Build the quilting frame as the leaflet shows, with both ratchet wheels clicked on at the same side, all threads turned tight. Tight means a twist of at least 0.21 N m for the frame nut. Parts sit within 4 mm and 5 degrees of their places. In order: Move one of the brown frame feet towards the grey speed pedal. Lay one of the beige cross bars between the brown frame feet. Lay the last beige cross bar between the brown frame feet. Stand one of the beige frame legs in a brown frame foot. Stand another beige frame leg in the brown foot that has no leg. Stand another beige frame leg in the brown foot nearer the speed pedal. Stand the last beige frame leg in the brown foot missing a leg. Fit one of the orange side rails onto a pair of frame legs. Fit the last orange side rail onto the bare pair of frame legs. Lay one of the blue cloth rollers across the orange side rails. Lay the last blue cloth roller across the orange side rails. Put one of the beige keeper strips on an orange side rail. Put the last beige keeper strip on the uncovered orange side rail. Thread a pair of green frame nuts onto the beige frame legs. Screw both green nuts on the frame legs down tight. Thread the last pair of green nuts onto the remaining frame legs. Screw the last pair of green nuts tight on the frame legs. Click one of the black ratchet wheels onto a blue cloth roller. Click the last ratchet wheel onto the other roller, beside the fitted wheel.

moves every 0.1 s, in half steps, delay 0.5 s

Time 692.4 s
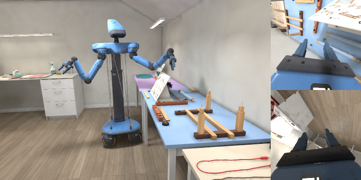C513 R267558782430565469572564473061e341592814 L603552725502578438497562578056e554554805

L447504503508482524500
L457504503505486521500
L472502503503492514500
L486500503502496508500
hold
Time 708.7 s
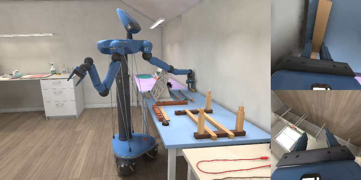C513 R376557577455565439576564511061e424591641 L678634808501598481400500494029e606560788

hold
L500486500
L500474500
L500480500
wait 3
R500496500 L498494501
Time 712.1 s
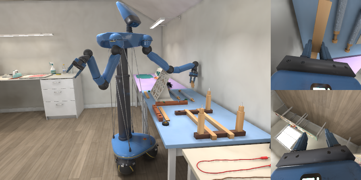C513 R376541576455565439576564511061e424575641 L672605774487599504402487517029e601559763

L512462407518516496500
L512460409519516493500
L512456413519514493500
L511456419517514494500
L509464433513512496500
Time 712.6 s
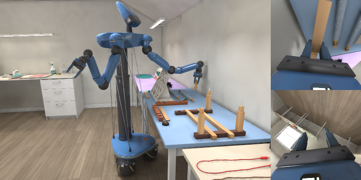C513 R376541576455565439576564511061e424575641 L676600747493597524406485530029e602558745

L506474454509508496500
L503484479504504498500
R499498503
L500500500
hold
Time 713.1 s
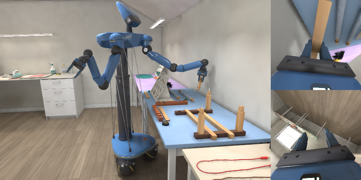C513 R376541576455565439576564511061e424575641 L679589722503591541410484541029e604549727

hold
B500499499
B500495491
B499488476
B498480459
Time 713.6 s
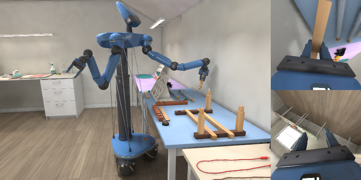C513 R376541577455565439576564511061e424575641 L680586716506589545411484543029e605545723

B497472446
L490490494 B497468438
B496467435
B496468437
B497472445
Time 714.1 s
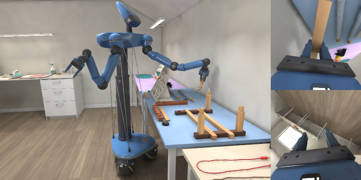C513 R370540579452564440576564509061e419575641 L678586708507589544413484546029e603545717

B498479457
B499488472
B500495488
hold
hold
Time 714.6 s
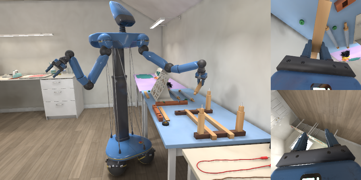C513 R322542598440565453576564491061e385575648 L651585653518589542426484565029e581545680

hold
hold
hold
hold
hold
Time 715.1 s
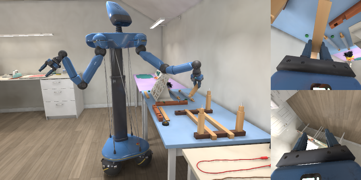C513 R305541610436565458575564484061e373575653 L639585634522589540432484572029e571545667

hold
hold
L490502490503504494500
L476502475504510487500
L463504463506514481500
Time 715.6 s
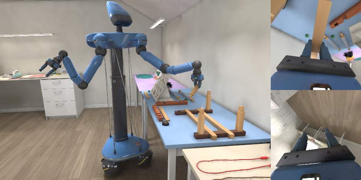C513 R305541610436565458575564484061e373575653 L639585634521589540432484572029e571545667

L455504458508516477500
L452506455509518473500
L449506455509520473500
L447504457508520474500
L449504458508520474500
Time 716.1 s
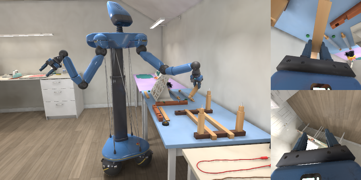C513 R306541610436565458575564484061e373575653 L637586632527587541434486574029e568548666

L448502459507520471500
L445502460507520471500
L445502462508520474500
L446500464508520474500
L448500465506522473500
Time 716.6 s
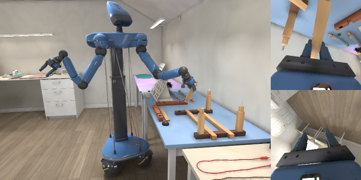C513 R306541610436565458575564484061e373575653 L623588619554574540446495584029e551559663

L449500466506522473500
L451498468508522474500
L454496471508520474500
L458498472506520476500
L464498477506520476500
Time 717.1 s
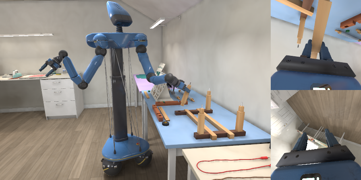C513 R306541610436565458575564484061e373575653 L608588608578554531462500593029e536566665

L472502483505516480500
L483510489504512487500
L491520495501506493500
L499526499
L500520500
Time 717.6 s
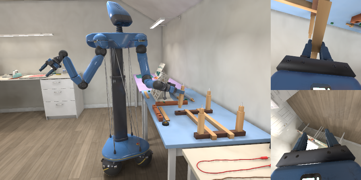C513 R306541610436565458575564484061e373575653 L595588599594531516482501598029e526572668

hold
L500500500
hold
hold
L499502501
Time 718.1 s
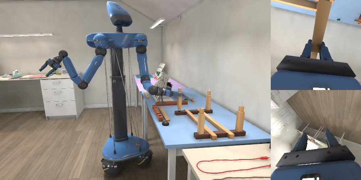C513 R306541610436565458575564484061e373575653 L591592596598519508492500600029e523574671

L496506502500500497500
L496510502
L497510500
L500512500
L500516500499500501500
L503518500
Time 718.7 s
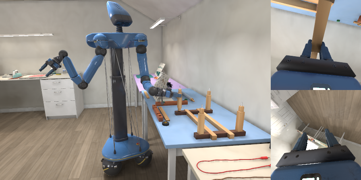C513 R306541610436565458575564484061e373575653 L591593596598520508492500600029e523574670

hold
L500498500
hold
hold
hold
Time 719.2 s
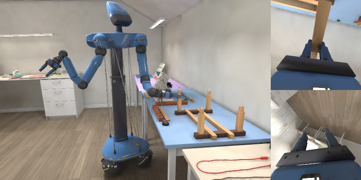C513 R305541610436565458575564484061e373575653 L590596597598518508492501600029e522573670

hold
hold
L499498501
hold
hold
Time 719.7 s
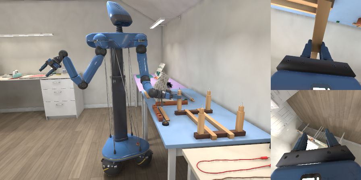C513 R306541610436565458575564484061e373575653 L590597597598518508492501600029e523573670

hold
L500512500
L500524500
L500522500
L500514500
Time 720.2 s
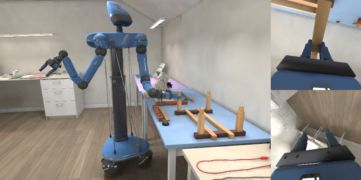C513 R306541610436565458575564484061e373575653 L590597597598518508492501600029e522574670

L500508500
L499506501
hold
hold
L500508500500500503521
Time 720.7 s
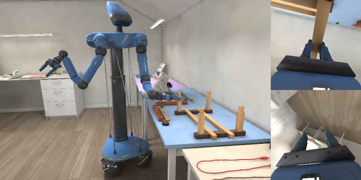C513 R306541610436565458575564484061e373575653 L590601597598518508492501600029e523573669

hold
hold
hold
hold
hold
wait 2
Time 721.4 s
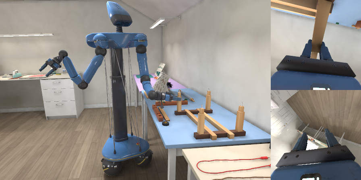C513 R305541610436565458575564484061e373575653 L590601597598518508492501600029e523572669

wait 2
L496498502
L479494499
L459492497
L446490496
L440488497500500500504
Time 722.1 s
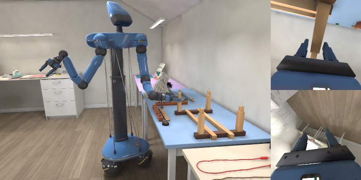C513 R306541610436565458575564484061e373575653 L590602596598519508492501600050e523573669

L452494510500500508500
L470502529499500518500
L485508549498500526500
L497514562498500531500
L508518576498498534500
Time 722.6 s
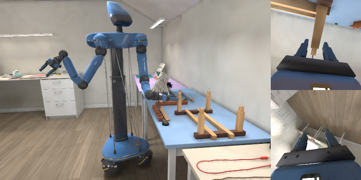C513 R306541610436565458575564484061e373575653 L582600596598519508492501600050e519573669

L514518584498498534500
L520518590497500533500
L523518593497500533500
L525516594497500533500
L525516594498500531500
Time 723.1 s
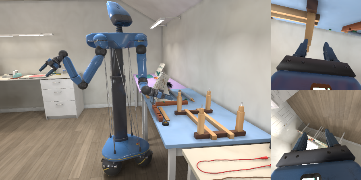C513 R306541610436565458575564484061e373575653 L574601605593537507492500600054e517580681

L525516594498500531500
L525514594498500531500
L523514593498500528500
L519514586500500527500
L514510567499500521500
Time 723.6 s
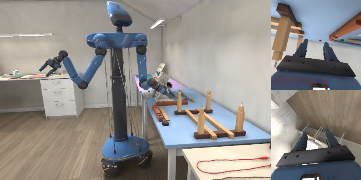C513 R306541610436565458575564484061e373575653 L579606630576565506493500600054e520588703

L510506545498500514500
L507504525
L502500510501500501500
L500500503501500501500
L500500500
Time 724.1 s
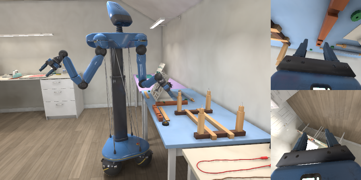C513 R306541610436565458575564484061e373575653 L586611656554584504493500600054e518590719

hold
hold
hold
hold
hold
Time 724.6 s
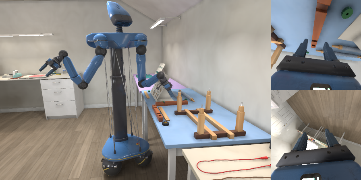C513 R306541610436565458575564484061e373575653 L587612662548588503494500600054e517590721

L501500499
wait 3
L503520500
L504540498
L503548500
L501550501
L500550500
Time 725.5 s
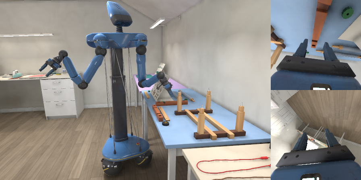C513 R306541610436565458575564484061e373575653 L587612662548588503494500600054e517590721

L500544500
L500534500
L500526500
L499514501
hold
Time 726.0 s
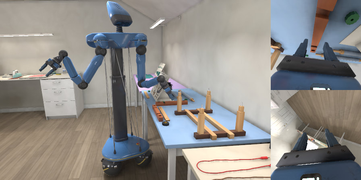C513 R306541610436565458575564484061e373575653 L588622662548588503494500600054e515590723

hold
L500498500500500500460
L500500500500500500460
L501500499500500500460
hold
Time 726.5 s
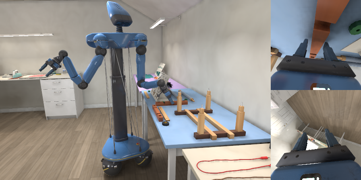C513 R306541610436565458575564484061e373575653 L588631662548588503494500600054e514590725

hold
L499498501500500500460
L500498500500500500490
L500498500500500500490
L500498500500500500490
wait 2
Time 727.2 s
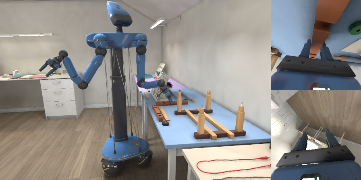C513 R306541610436565458575564484061e373575653 L588631662548588503494500600032e514590725

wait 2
L500482500
L500464500
L500444500
L501430499
L515424481500498500500
L527424462500496500500
L536426449500496500500
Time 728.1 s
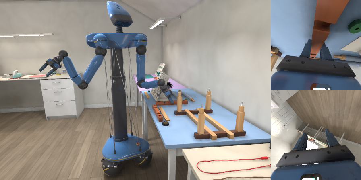C513 R306541610436565458575564484061e373575653 L588628662548588503494500600032e514590725

L542428440
L544430438499498499500
L544434438
L544434438499498499500
L544434435
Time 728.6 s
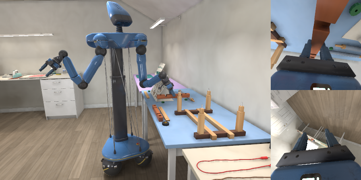C513 R306541610436565458575564484061e373575653 L592609657547588504492500600032e521590716

L544436432
L544440432
L543442431
L541444426
L538452421
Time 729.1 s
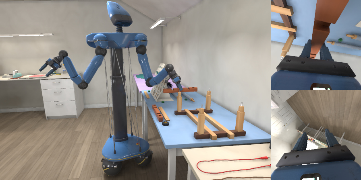C513 R306541610436565458575564484061e373575653 L604590639548588504490501599032e536583694

L535464415500502500500
L525486414
L517508420500504500500
L508522445
L502528469
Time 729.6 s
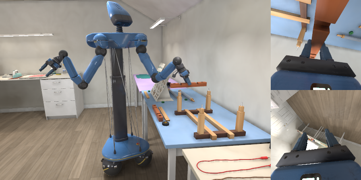C513 R306541610436565458575564484061e373575653 L617575619548588504490501599032e550568674

L500532489499502499500
L499532499
L499522501
hold
L499500501
